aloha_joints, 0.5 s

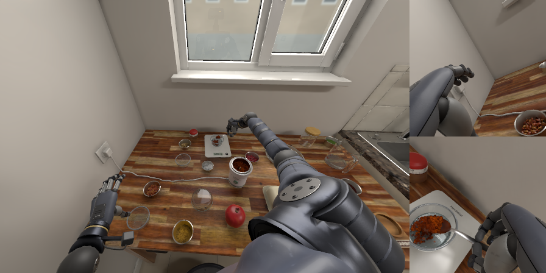R joints 28 50 -5 54 60 -54 -4, 583 -600 83, 7 20 -98, 94 -35 0, 0, tips 18 35 106, 19 54 108, 7 44 68, -10 42 60, -21 40 55. L joints 0 20 -28 124 2 -37 24, 497 44 173, 54 -37 -76, -73 24 -64, 96, tips 15 23 117, 21 -117 117, 4 -117 118, -13 -118 115, -27 -112 97. Torso joints 823. Base. Head -37 41. Camera 119 -51 682, 60 -45 -66, -60 -80 0
[-0.006, 0.345, -0.493, 2.167, 0.031, -0.652, 0.422, 1.00, 0.015, 0.023, 0.117, 0.021, -0.117, 0.117, 0.004, -0.117, 0.118, -0.013, -0.118, 0.115, -0.027, -0.112, 0.097, 0.489, 0.880, -0.096, 0.951, 1.055, -0.938, -0.064, 0.00, 0.018, 0.035, 0.106, 0.019, 0.054, 0.108, 0.007, 0.044, 0.068, -0.010, 0.042, 0.060, -0.021, 0.040, 0.055, 0.823, 0.000, 0.000, 0.000, -0.640, 0.717]

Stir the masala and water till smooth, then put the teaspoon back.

[-0.006, 0.346, -0.493, 2.167, 0.031, -0.652, 0.422, 1.00, 0.015, 0.023, 0.117, 0.021, -0.117, 0.117, 0.004, -0.117, 0.118, -0.013, -0.118, 0.115, -0.028, -0.114, 0.095, 0.532, 0.884, -0.285, 1.166, 0.601, -1.042, 0.259, 0.00, 0.019, 0.040, 0.104, 0.020, 0.049, 0.105, 0.006, 0.044, 0.067, -0.010, 0.042, 0.060, -0.021, 0.040, 0.055, 0.823, 0.000, 0.000, 0.000, -0.640, 0.717]
